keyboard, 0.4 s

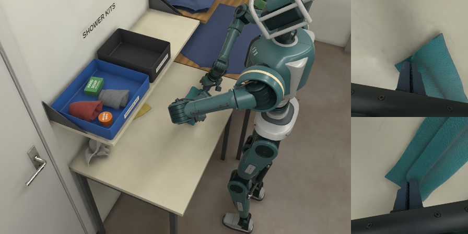R 149 1439 1427, -31 95 8, -85 -24 -47, 3. L 69 1442 1232, -29 94 20, -30 -28 91, 2. Base. Camera 2255, -1 76 65, 100 1 0

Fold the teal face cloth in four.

R> d10 f1 s2 L> a1 f1
